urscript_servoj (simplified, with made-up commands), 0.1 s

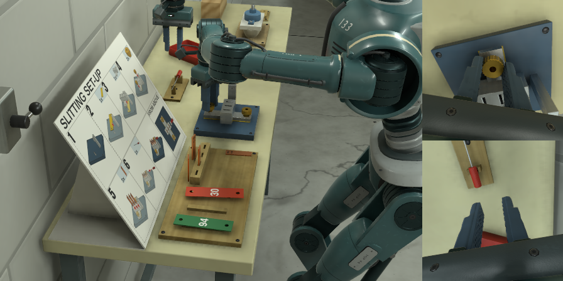R joints 99 37 -105 62 -79 85 -66, 589 -300 108, 1 0 -100, 100 -1 1, 25. L joints 93 2 -101 80 -85 80 51, 443 -64 55, 0 0 -100, -45 -89 0, 26. Torso joints 386. Base. Camera 216 1493 891, 12 -85 -52, -99 -15 1
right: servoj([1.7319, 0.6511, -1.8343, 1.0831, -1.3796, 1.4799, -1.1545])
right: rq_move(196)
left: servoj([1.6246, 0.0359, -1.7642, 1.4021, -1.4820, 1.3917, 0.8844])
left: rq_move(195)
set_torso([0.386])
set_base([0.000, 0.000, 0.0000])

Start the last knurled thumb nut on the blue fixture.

right: servoj([1.7308, 0.6493, -1.8341, 1.0784, -1.3788, 1.4804, -1.1573])
left: servoj([1.6099, 0.0338, -1.7547, 1.3951, -1.4973, 1.3991, 0.4029])
left: rq_move(208)
set_base([0.000, 0.000, -0.0003])
